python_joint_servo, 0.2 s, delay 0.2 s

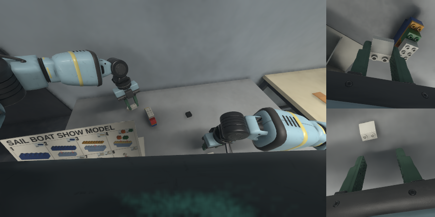R joints 75 59 -86 138 61 -86 -110, 289 -229 85, 0 0 -100, -15 99 0, 50. L joints 112 28 -113 83 112 -72 81, 502 144 140, -20 -13 -97, 54 -84 0, 31. Torso joints 472. Base. Head -2 54. Camera 141 -3 603, 59 -2 -81, -4 -100 0
right.servo_j([1.317, 1.035, -1.506, 2.400, 1.071, -1.501, -1.922])
right.gripper.move(0.050)
left.servo_j([1.957, 0.489, -1.971, 1.445, 1.947, -1.250, 1.407])
left.gripper.move(0.031)
torso.move(0.472)
base.move(0.000, 0.000, 0.000)
head.move(-0.036, 0.942)

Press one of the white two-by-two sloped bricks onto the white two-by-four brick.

right.servo_j([1.246, 1.111, -1.547, 2.401, 0.980, -1.424, -1.937])
left.servo_j([1.881, 0.275, -1.939, 1.260, 1.941, -1.273, 1.304])
left.gripper.move(0.000)
torso.move(0.473)
head.move(-0.034, 0.942)
